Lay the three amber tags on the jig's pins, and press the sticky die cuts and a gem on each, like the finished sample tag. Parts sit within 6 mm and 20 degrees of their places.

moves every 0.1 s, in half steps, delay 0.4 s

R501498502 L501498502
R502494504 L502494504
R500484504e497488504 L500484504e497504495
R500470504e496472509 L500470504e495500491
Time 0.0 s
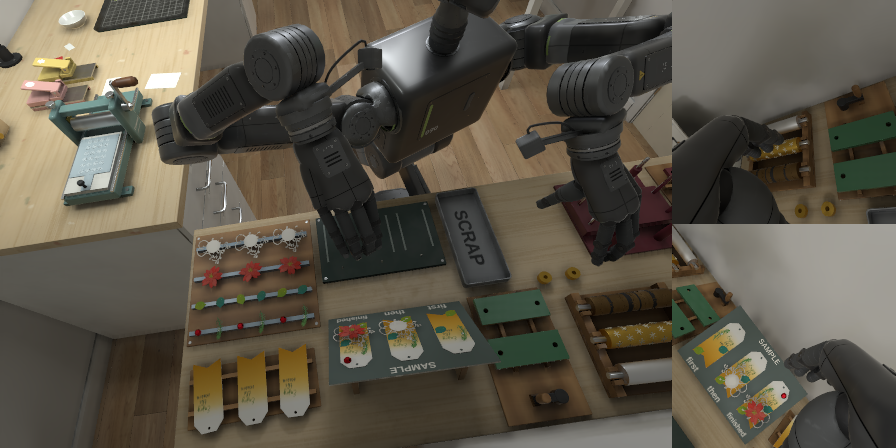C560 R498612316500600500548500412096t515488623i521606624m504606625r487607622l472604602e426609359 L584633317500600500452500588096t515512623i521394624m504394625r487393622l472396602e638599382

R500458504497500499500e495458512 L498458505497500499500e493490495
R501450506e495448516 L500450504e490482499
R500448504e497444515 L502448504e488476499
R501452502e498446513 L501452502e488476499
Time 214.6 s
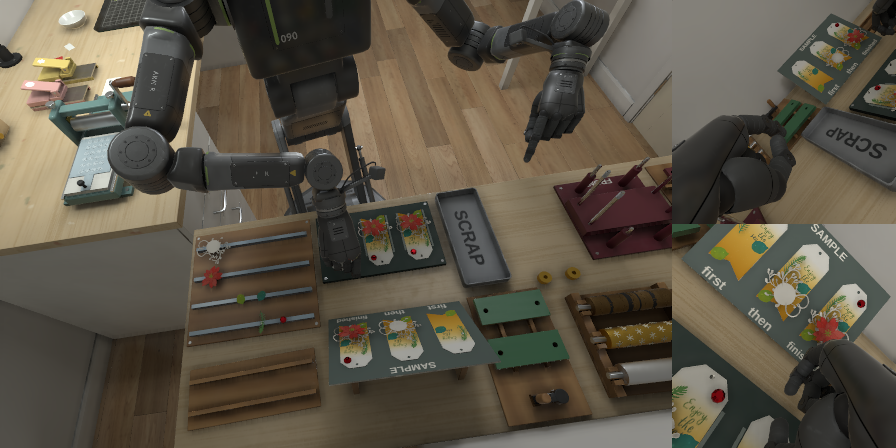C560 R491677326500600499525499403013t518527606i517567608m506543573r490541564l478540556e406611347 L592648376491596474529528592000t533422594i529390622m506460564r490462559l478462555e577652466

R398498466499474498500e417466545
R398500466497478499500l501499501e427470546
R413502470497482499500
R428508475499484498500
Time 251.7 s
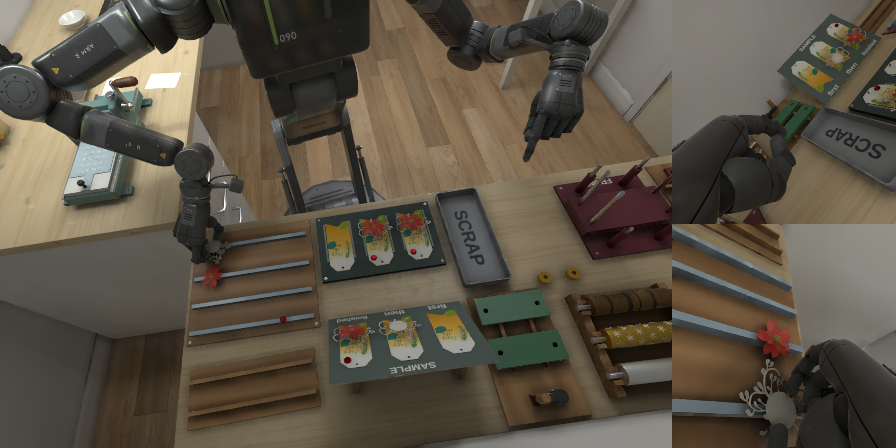C560 R410686342500600497468497405019t517522606i517570608m506543569r490540561l479539556e350601382 L591648377491596474529528592000t533422594i529390622m506460564r490462559l478462555e577652466

R500492500r499501499
R507480501
R516466500t500501500
R542460502i501497499e517498473
R570462503t500500499m500500501r500500501e539510445
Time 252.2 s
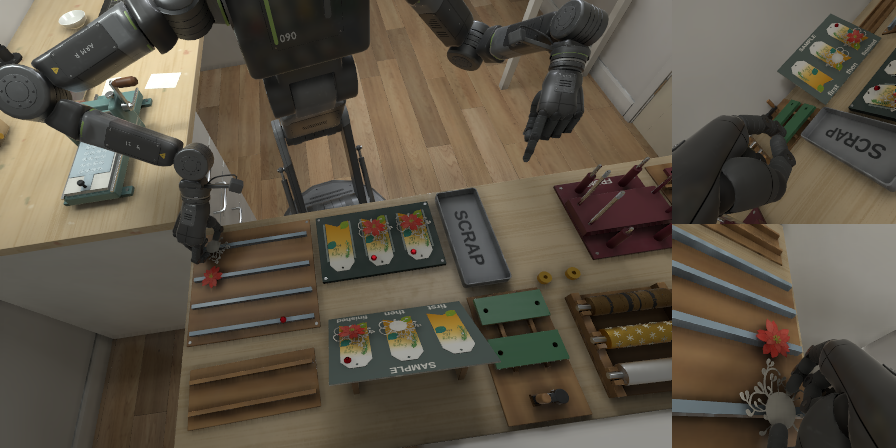C560 R410686342500600497468497405019t517522606i517570608m506544567r490541560l479540554e350601382 L591648377491596474529528592000t533422594i529390622m506460564r490462559l478462555e577652466

R591474505503500501500e561522424
R603486506l500500501
R608496506
R609500509502500499500
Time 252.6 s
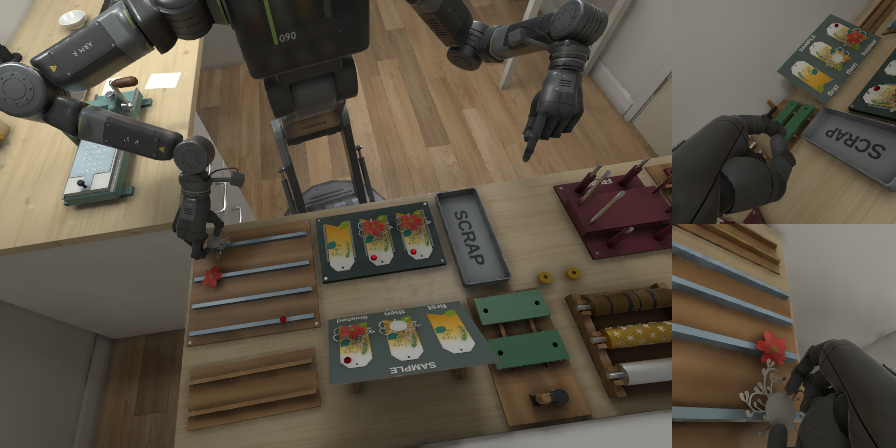C560 R413680342500600497468497405019t517522607i517569608m506544567r490541559l479540554e351600381 L591648377492596474529528592000t533422594i529390622m506460564r490462559l478462555e577652466

R607500508e605536437
R607498508e613530444
R607498508e612530455
R605498509502498499500e607528467
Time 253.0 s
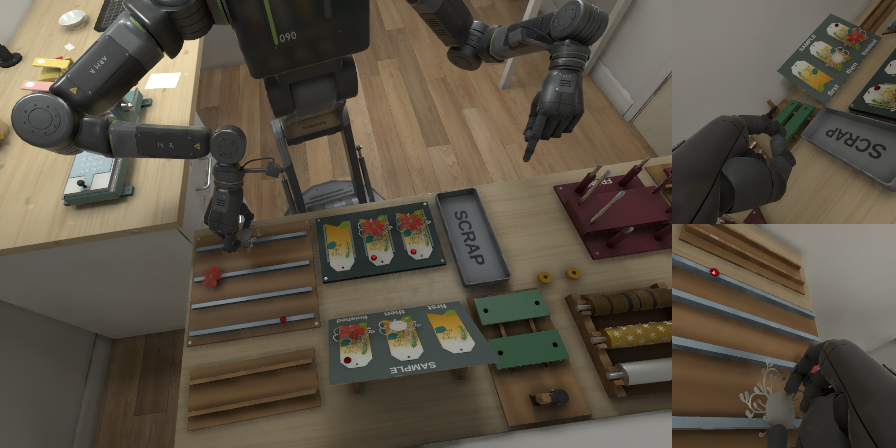C560 R434677343499600498468498405020t517522606i518569608m506544567r490541560l478540555e367607364 L591648376492596474529528592000t533422594i529390622m506460564r490462559l478462555e577652466

R602500509e606524477
R597502507502500499500e602520486
R586510508e590520495
R569518506e571520501
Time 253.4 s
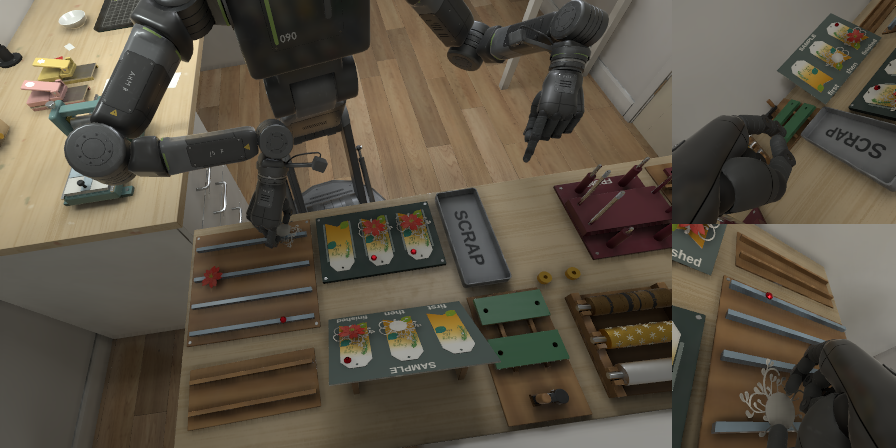C560 R457677345500600499468499405020t517522606i518569608m506544567r490541560l478540555e390614353 L591648376491596474529528592000t533422594i529390622m506460564r490462559l478462555e577652466

R543526504e546520505
R521528500
R504518500
R500506500
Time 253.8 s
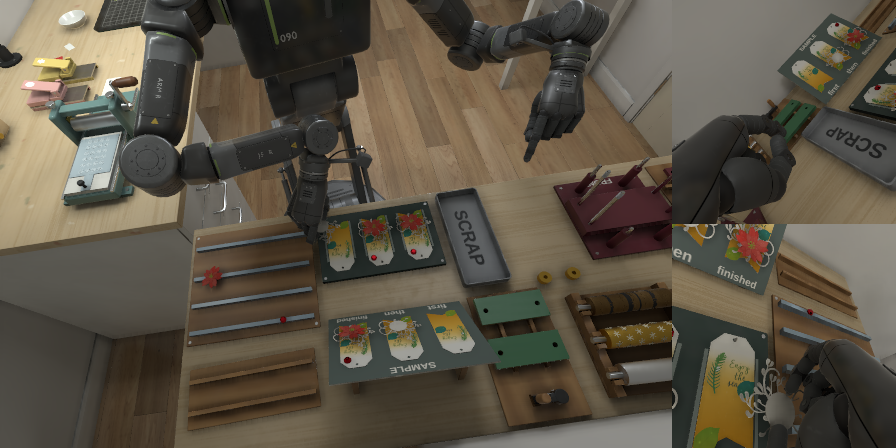C560 R478678347500600500468500405020t517522606i518569608m506544567r490541560l478540555e412619349 L592648376491596474529528592000t533422594i529390622m506460564r490462559l478462555e577652466

R498500501
hold
R498500501
R497506499501500506500
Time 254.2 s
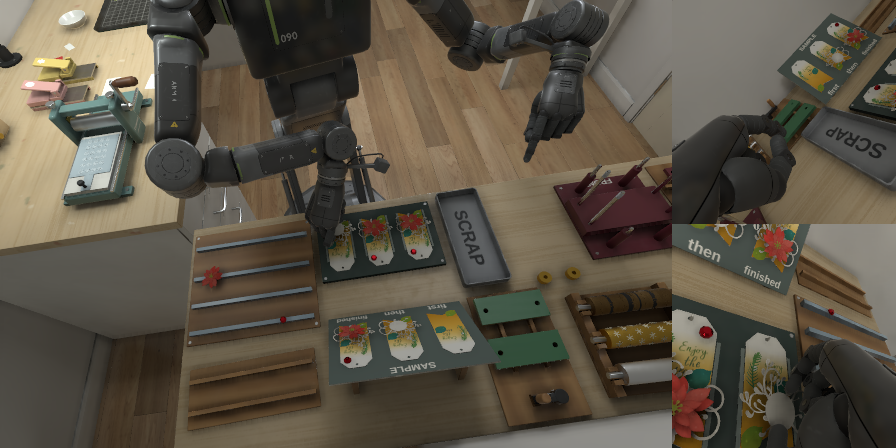C560 R485683348500600500468500405020t517522606i518569608m506544567r490541560l478540555e418622350 L592648376491596474529528592000t533422594i529390622m506460564r490462559l478462555e577652466

R496514500502498512500
R497516499503498510500
R498512501
R498508501
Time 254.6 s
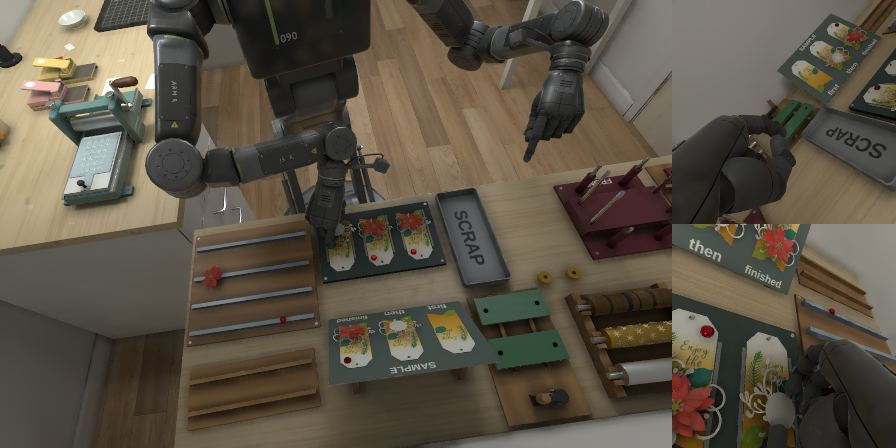C560 R485683348500600500468500405020t517522606i518569608m506544567r490541560l478540555e418623350 L592648376491596474529528592000t533422594i529390622m506460564r490462559l478462555e577652466

R497506499
R497506499
R497504499
R498506501
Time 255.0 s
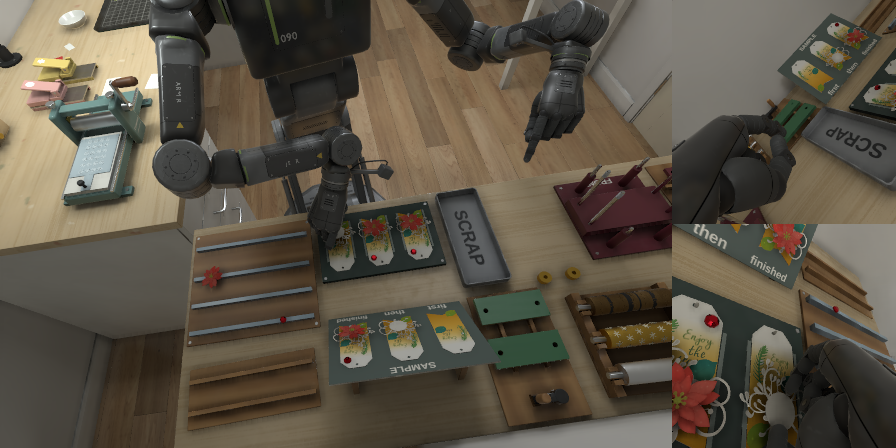C560 R484687348494600502469500405020t517522606i518569608m506544567r490541560l478540555e420624351 L592648376491596474529528592000t533422594i529390622m506460564r490462559l478462555e577652466

R498508501
hold
R498508501501500502500
R498502501t500501501
R497498499
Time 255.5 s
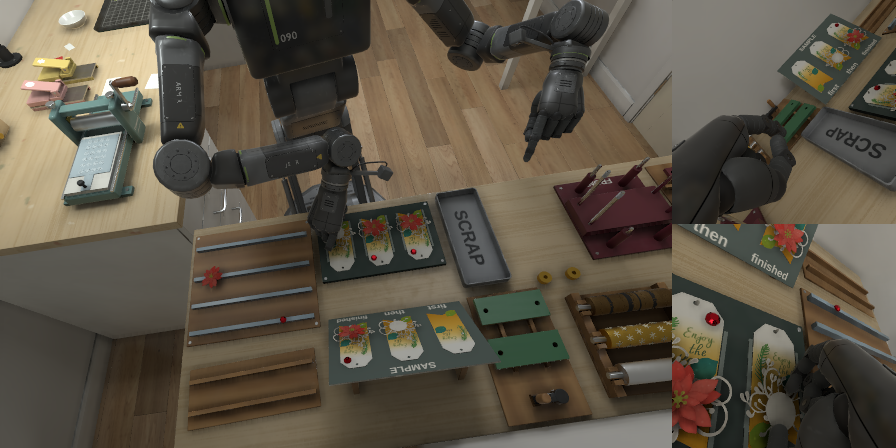C560 R484687348494600501469499405020t516522605i518569607m506544567r490541560l478540555e420624351 L592648377491596474529528592000t533422594i529390622m506460564r490462559l478462555e577652466

R497498499t500501500i500499500
Rt500499499i500500499
Rt500498499i500501499
Rt500497500i500502500
Rt499497500i500503500
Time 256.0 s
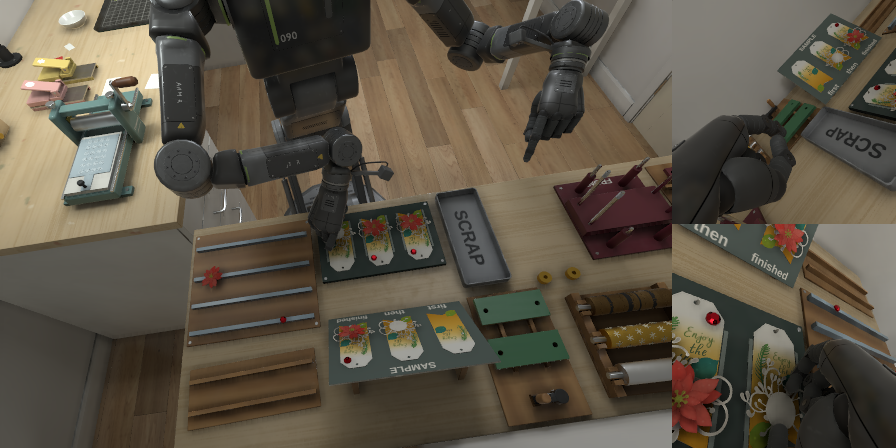C560 R484687348493600502469500405020t517522606i518569607m506544567r490541560l478540555e421624351 L592648377491596474529528592000t533422594i529390622m506460564r490462559l478462555e577652466

Rt499495502i499507500m500500501r500500501l500500501
Rt499494502i499506500m500499504r500500502l500499502
Rt500498501m500499505r500500503l501499503
Rm500500504l501499503
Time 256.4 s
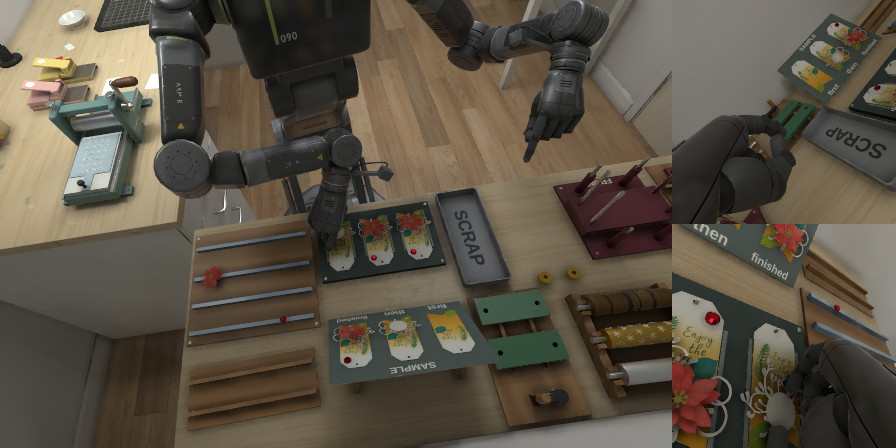C560 R484687348493600502469500405022t516520605i518570607m506544567r490541560l478540555e421624351 L592648376491596474529528592000t533422594i529390622m506460564r490462559l478462555e577652466

R498498501i499501501m500500503r500500502
Rr500500502l500500502
Rm500500501
Rr500499501
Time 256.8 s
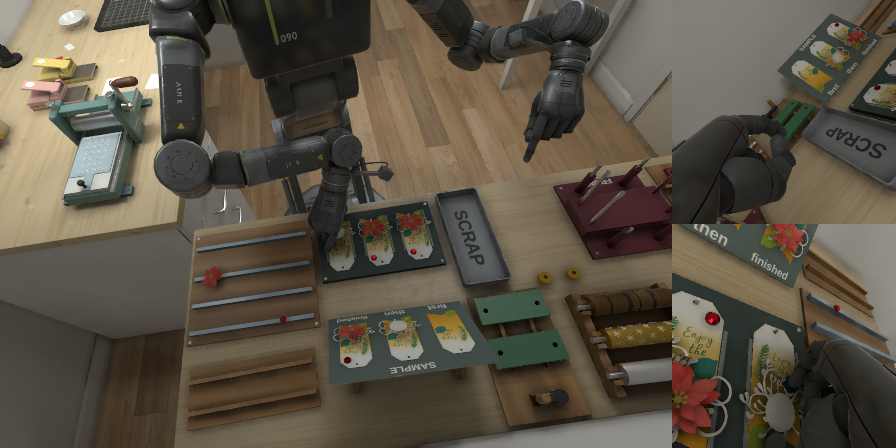C560 R484687348493600502469500405030t516515607i517577607m506543571r490541562l478539557e421624351 L592648376491596474529528592000t533422594i529390622m506460564r490462559l478462555e577652466

Rr500499501
hold
R498496501
R497488499t500499500
R488470495499492498500e485476490
R474456489499484498500
R446456479499468498500
R419466468499452498500
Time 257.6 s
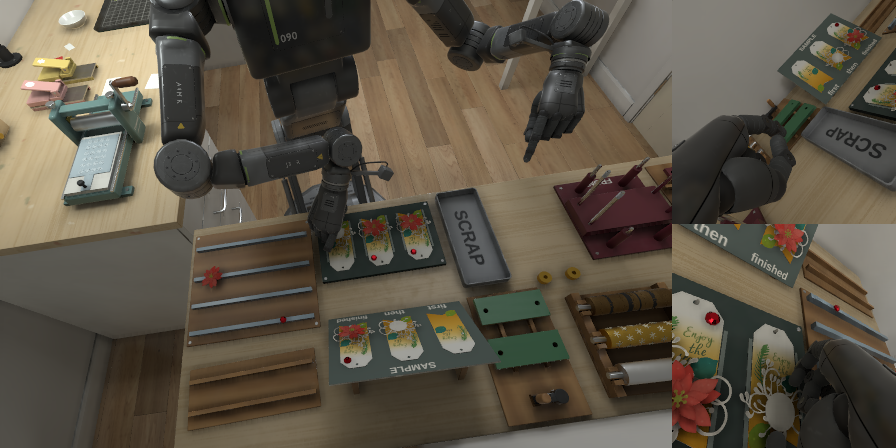C560 R484687348493600502469500405029t516516607i516578608m506543574r490540566l478539560e421624351 L592648376491596474529528592000t533422594i529390622m506460564r490462559l478462555e577652466

R402478462499440498500e347432512
R397488460498434496500e336430536
R402496462500432496500e339436559
R405498463500430496500e351440578
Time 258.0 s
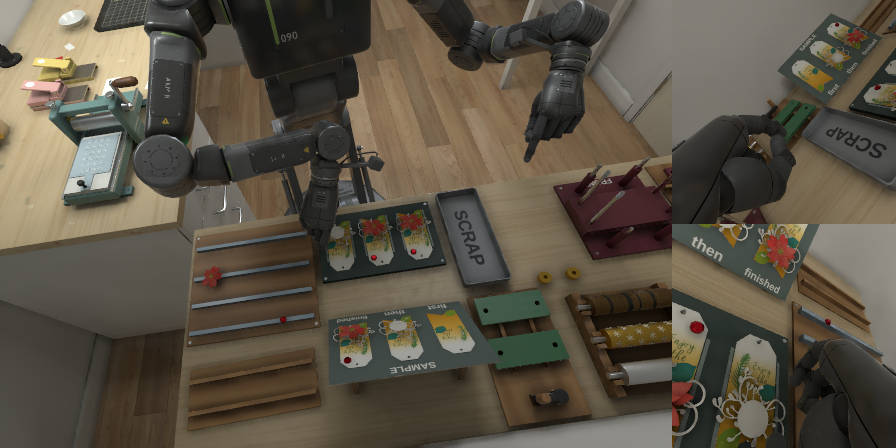C560 R479680345494600500481499402030t516515607i516578608m506543574r490540566l478539560e412617348 L592648376491596474529528592000t533422594i529390622m506460564r490462559l478462555e577652466

R408498463501430497500
R410498464501432497500
R425498470500444496500
R440498473500456496500e464456535
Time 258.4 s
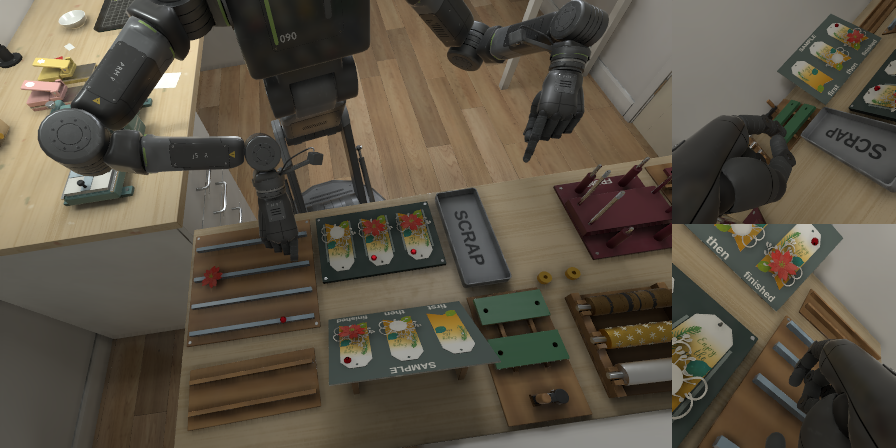C560 R459677337496600497527498404030t516515607i516578608m506543574r490540566l478539560e379603355 L591648376491596474529528592000t533422594i529390622m506460564r490462559l478462555e577652466

R450500479501462497500e487452514 Le500500500
R455498479501466497500e497450504 Le500500500
R463498481499472498500e505456497
R468498483500480500500e508468493
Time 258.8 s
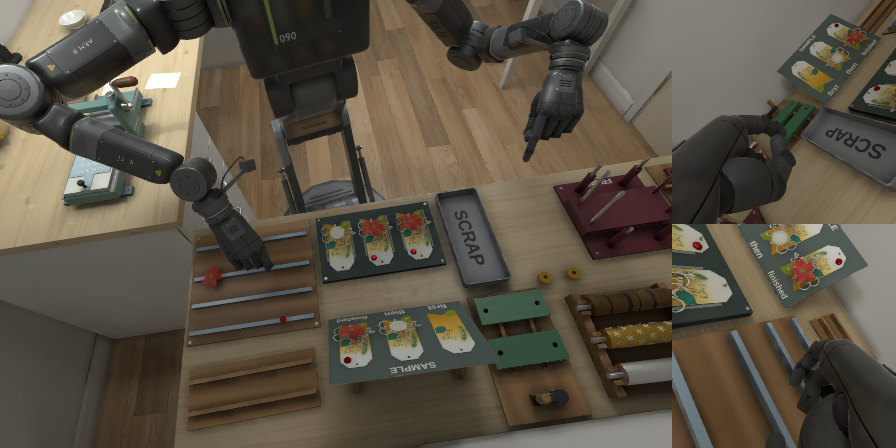C560 R440677330500600497568498426030t516515607i516578608m506543574r490540566l478539560e357593371 L591648377491596474529528592000t533422594i529390622m506460564r490462559l478462555e577652466

R470500487500484500500e499486503
R473500487500482500500e493510508
R474500489500482500500e483530518
R475496491500482500500e481532519
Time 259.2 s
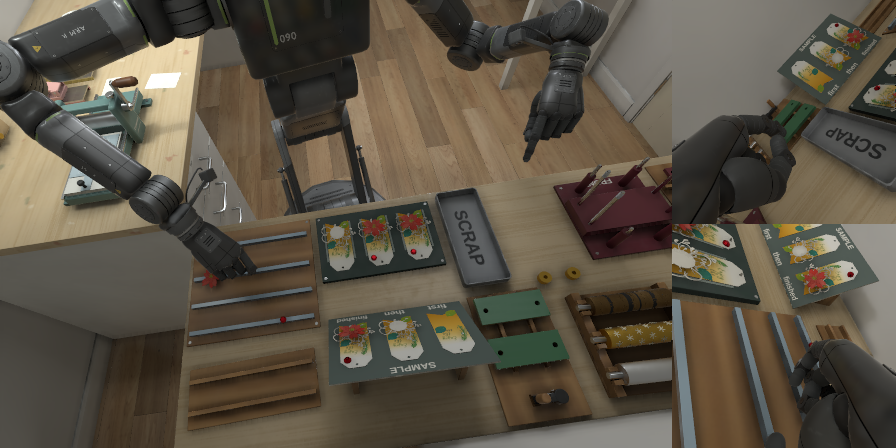C560 R431677326503600497583496445030t516515607i516578608m506543574r490540566l478539560e356584373 L591648376491596474529528592000t533422594i529390622m506460564r490462559l478462555e577652466

R471500488502480499500e485532519 Le500500500
R457500483502474499500
R444504476502470499500
R452510478499474498500
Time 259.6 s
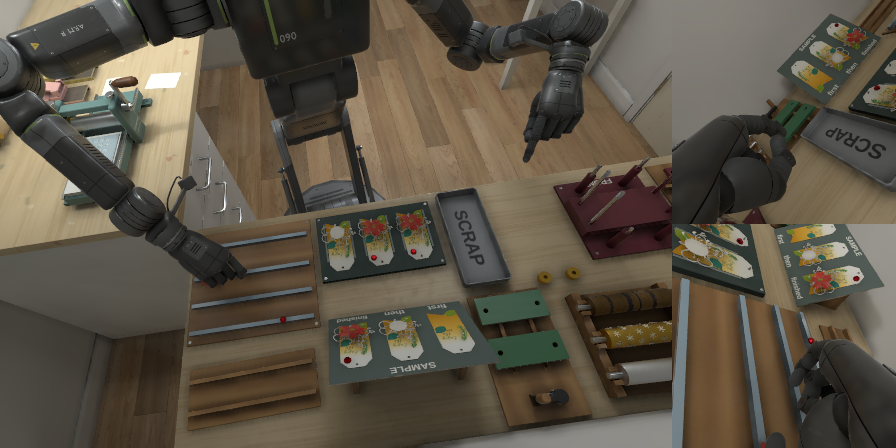C560 R425677323503600498589496455030t516515607i516578608m506543574r490540566l478539560e355584374 L591648376491596474529528592000t533422594i529390622m506460564r490462559l478462555e577652466

R470518487499482498500
R488514495
R497504499
hold
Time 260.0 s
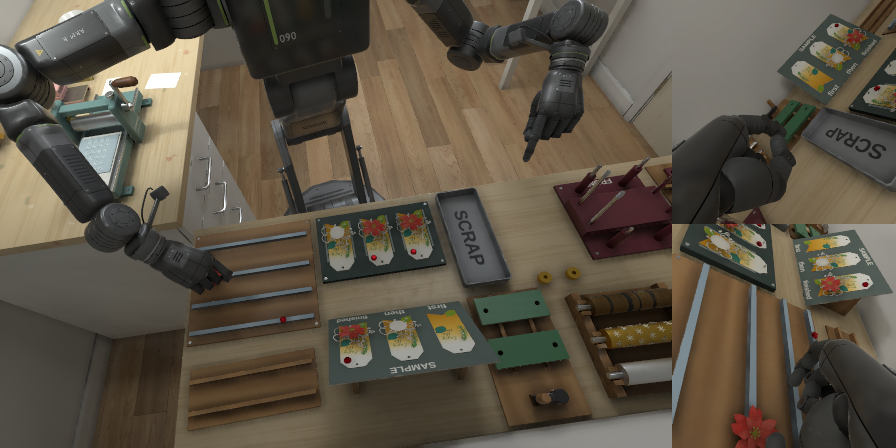C560 R416677319504600499596496472030t516515607i516578608m506543574r490540566l478539560e352590377 L591648377491596474529528592000t533422594i529390622m506460564r490462559l478462555e577652466

hold
R505514513
R508530523499500503500
R508530519
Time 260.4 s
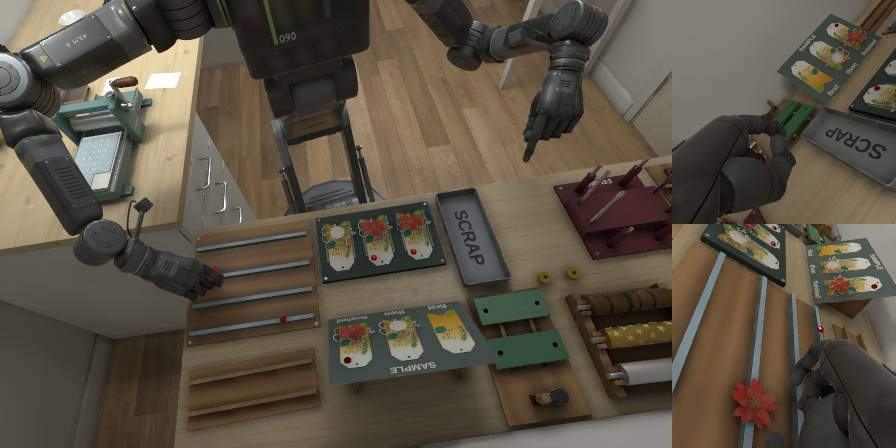C560 R412680317505600500598495479030t516515607i516578608m506543574r490540566l478539560e353593376 L591648376491596474529528592000t533422594i529390622m506460564r490462559l478462555e577652466

R504518507
R501510502
R502506499
R502502499
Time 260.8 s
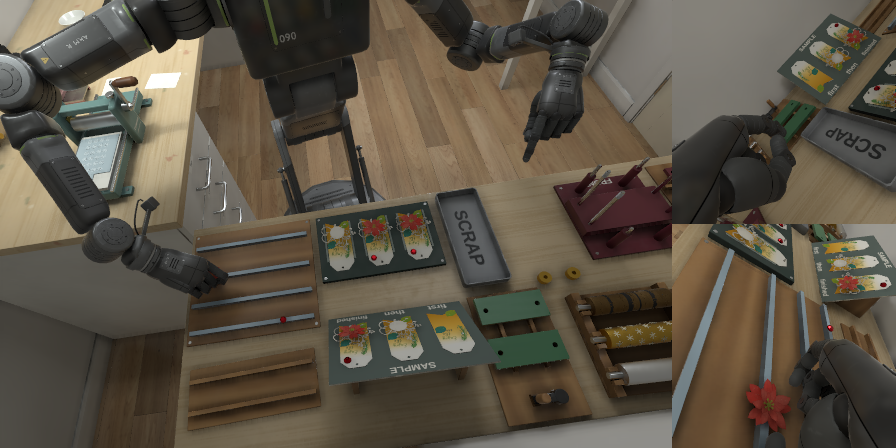C560 R413684320504600499598496479030t516515607i516578608m506543574r490540566l478539560e353593376 L591648376491596474529528592000t533422594i529390622m506460564r490462559l478462555e577652466

hold
Rt500503500i500498500
Rt500505499i500496500
Ri501495500
Rt501505500i501495500
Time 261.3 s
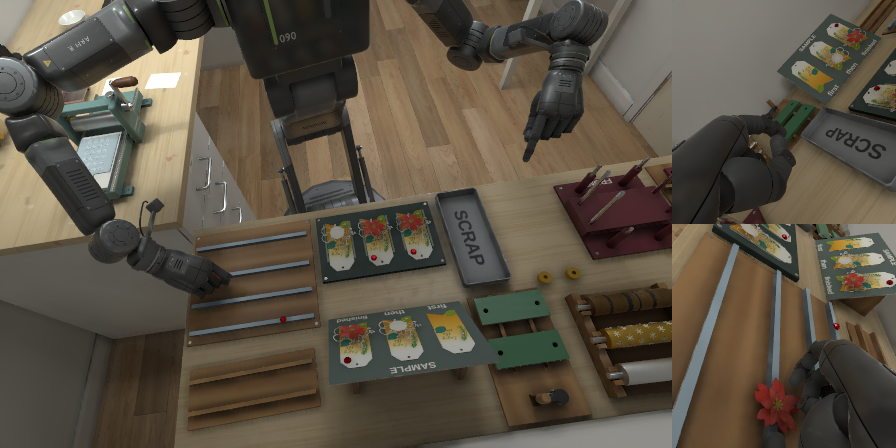C560 R413686321504600499598496479030t516515607i516578608m506543574r490540566l478539560e354594376 L591648377491596474529528592000t533422594i529390622m506460564r490462559l478462555e577652466

Ri501495500
Ri501495500
Rt500502500i500495500
Ri500495500
Rt500503500i500495500
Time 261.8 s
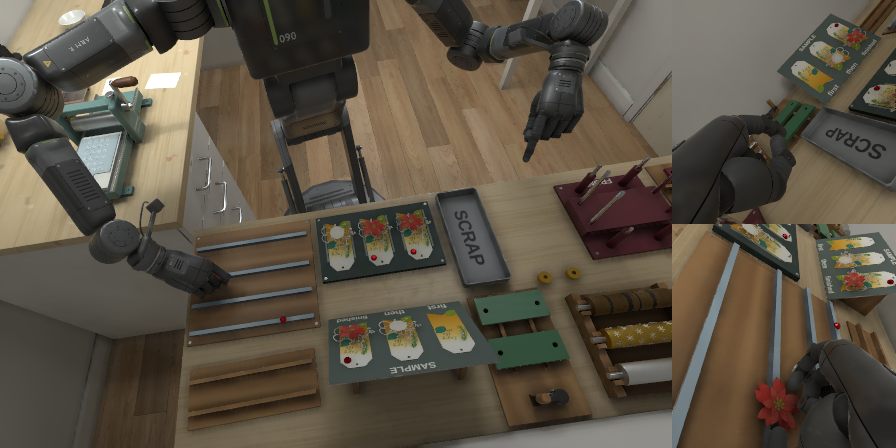C560 R413686321504600499598496479023t516520606i517573608m506543574r490540566l478539560e354595376 L591648376491596474529528592000t533422594i529390622m506460564r490462559l478462555e577652466

Rt501504500i500499500
Rt501503500
Rt500501499i500497499m500500499l501500499
Rt500501499i501495498m500500497r500500497l501500497
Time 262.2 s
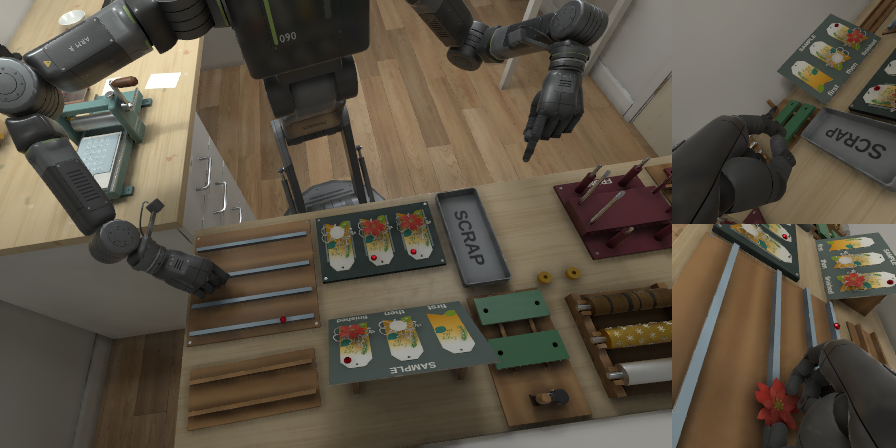C560 R413686321504600499598496479017t517523607i517567608m506543574r490540566l478539560e354595376 L591648376491596474529528592000t533422594i529390622m506460564r490462559l478462555e577652466

Rt501502499
Rm500500497r500500497l500500497
Rm500500497r500500497l500500498
Rm500500497l500500498
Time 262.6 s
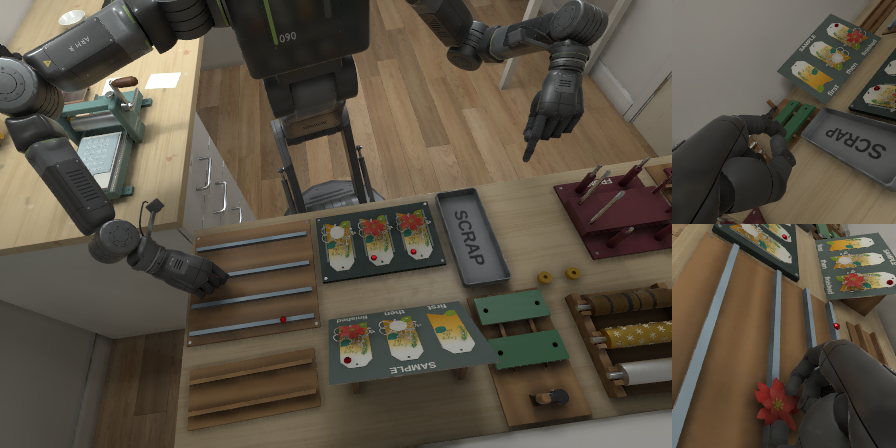C560 R413686321504600499598496479015t517525606i517566608m506543573r490540566l479539559e354594376 L591648376491596474529528592000t533422594i529390622m506460564r490462559l478462555e577652466

Rm500500497r500501498l500501498
hold
R500498500
R500496500t500502499m500501499r500501499
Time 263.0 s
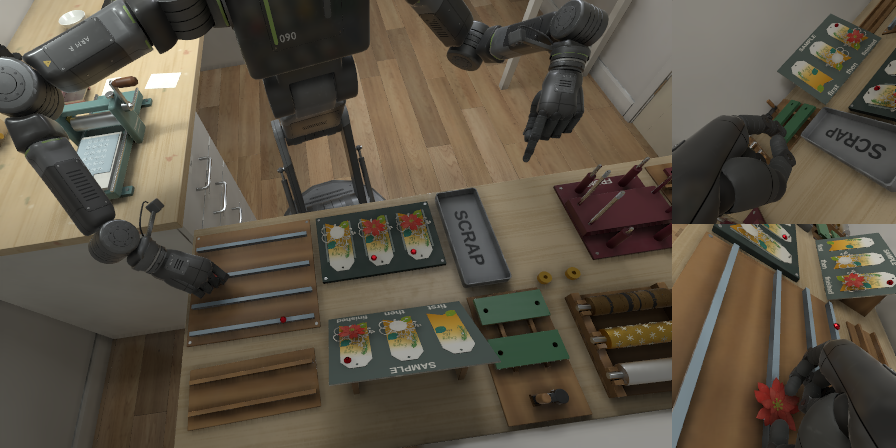C560 R413686321504600499598496479014t517526606i518566608m506543569r490540561l479539556e354594376 L591648376491596474529528592000t533422594i529390622m506460564r490462559l478462555e577652466

R501492502
R506480503499502498500
R516466505500508500500
R539460513501520502500
R560464522501530502500
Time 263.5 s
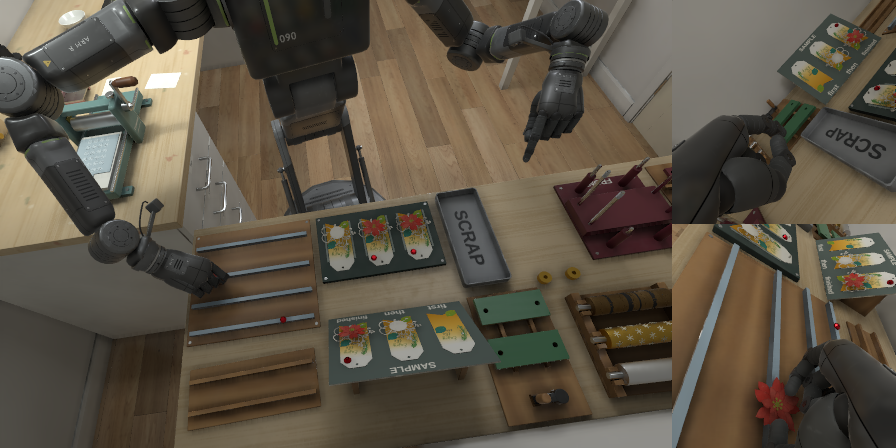C560 R413686321503600499598496479014t517526607i518566608m506544567r490541560l478540554e354594376 L591648376491596474529528592000t533422594i529390622m506460564r490462559l478462555e577652466

R561476524500532500500
R553486522500528500500e505486493
R546494518500526500500e507494492
R546496518502526499500e509500488
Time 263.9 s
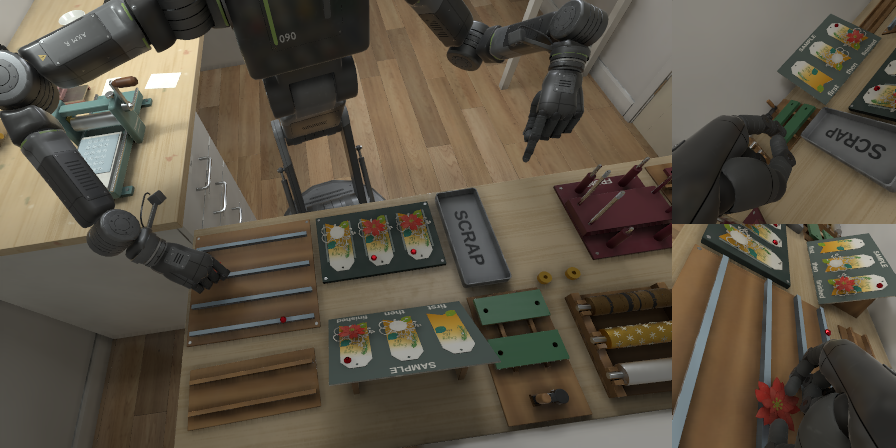C560 R417680322503600499596497473014t517526607i517566608m506544566r490541559l478540554e352592378 L591648376492596474529528592000t533422594i529390622m506460564r490462559l478462555e577652466

R546498518503526501500e509516491
R549500519501530502500
R551498518500534500500
R553496519500536500500
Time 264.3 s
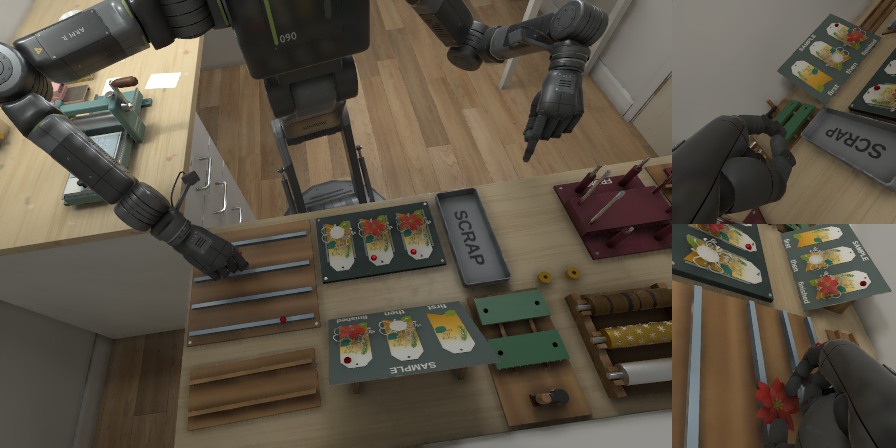C560 R428677327502600498588497453014t517526607i517566608m506544566r490541559l478540554e353588377 L591648377491596474529528592000t533422594i529390622m506460564r490462559l478462555e577652466

R567498523501544502500
R587500530501556502500
R599500536500564500500
R601498536500566500500e625562419
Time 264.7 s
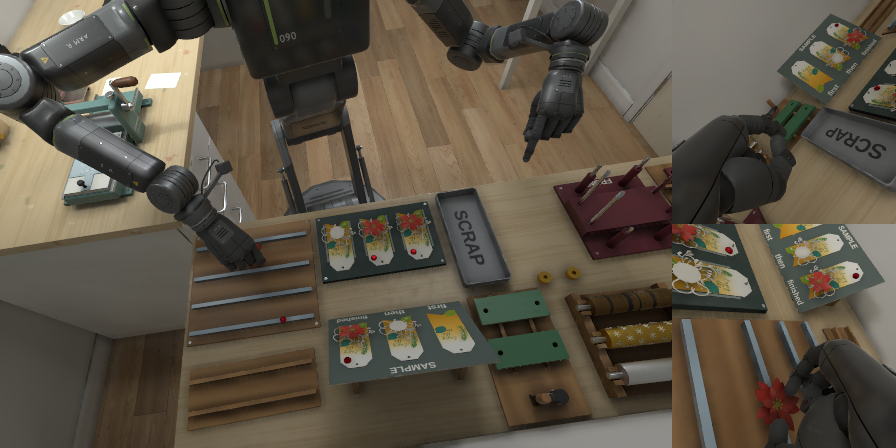C560 R439677331502600499577498436014t517526607i517566608m506544566r490541559l478540554e355593374 L591648376491596474529528592000t533422594i529390622m506460564r490462559l478462555e577652466

R600498537500562500500e640558427
R594498536501556502500e647558444
R583504532501546502500e634556466
R570512528501536502500e613546482
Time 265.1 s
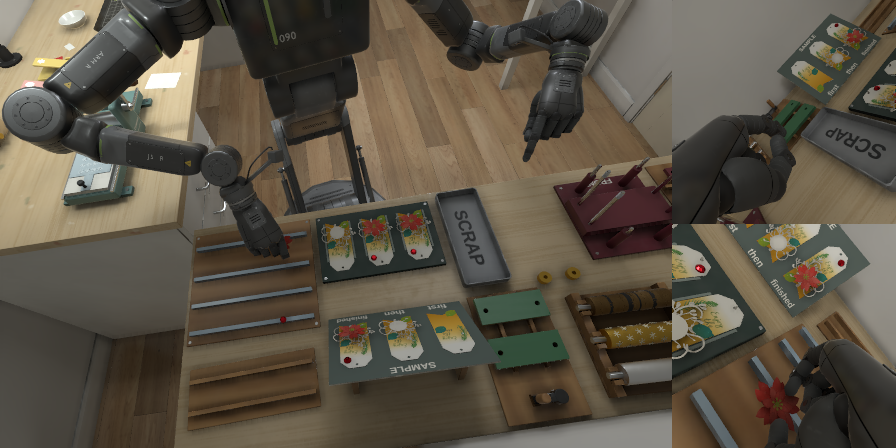C560 R455677337500600499548499412014t517526607i517566608m506544566r490541559l478540554e368604362 L591648377492596474529528592000t533422594i529390622m506460564r490462559l478462555e577652466

R547520520500524500500
R525526512500514500500
R509520504
R501508502
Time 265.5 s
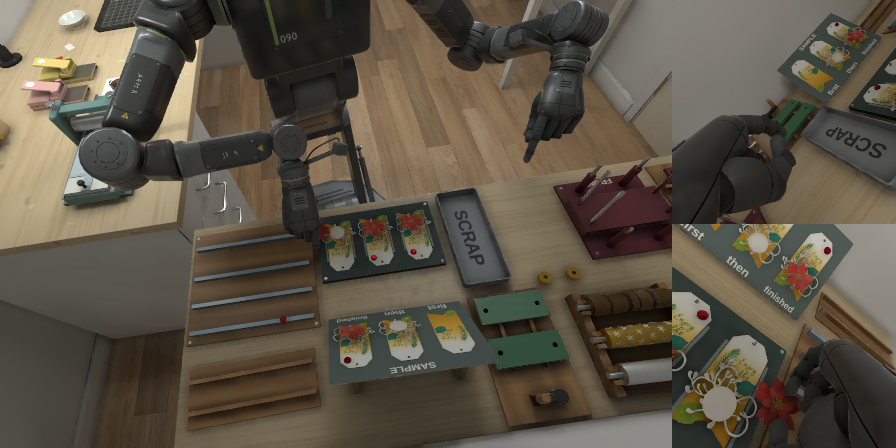C560 R476677345500600500509500400014t517526607i517566608m506544566r490541559l478540554e397616351 L592648376491596474529527592000t533422594i529390622m506460564r490462559l478462555e577652466

hold
hold
R498508501498498508500
R498514501496496514500
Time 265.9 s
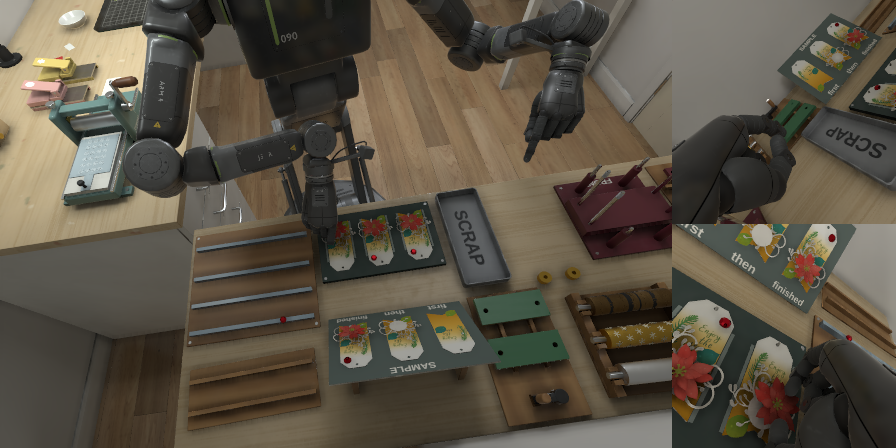C560 R483682348500600500497500400014t517526607i517566608m506544566r490541559l478540554e408622351 L592648376491596474529528592000t533422594i529390622m506460564r490462559l478462555e577652466

R500516500
R500514500497500504500
R498510501
R497506499500500500500
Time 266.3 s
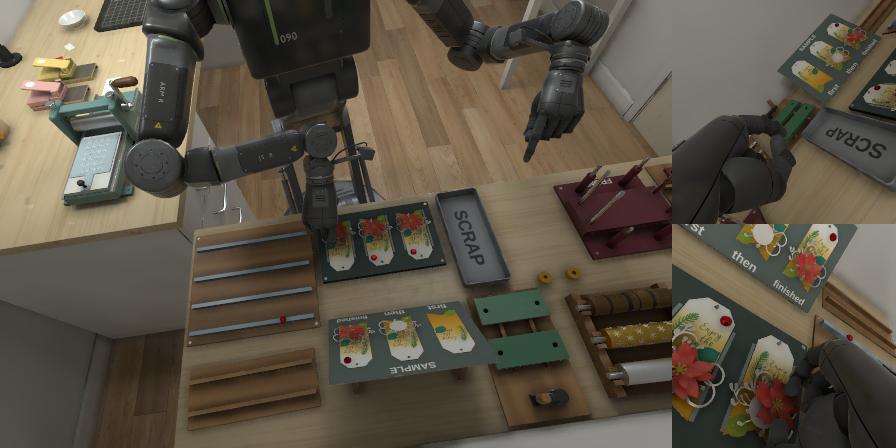C560 R483683348498600499497499400014t517526607i517566608m506544566r490541559l478540554e410622351 L592648376491596474529528592000t533422594i529390622m506460564r490462559l478462555e577652466

R497504499
R498504501
R498504501t500502499i501495499
R498506501
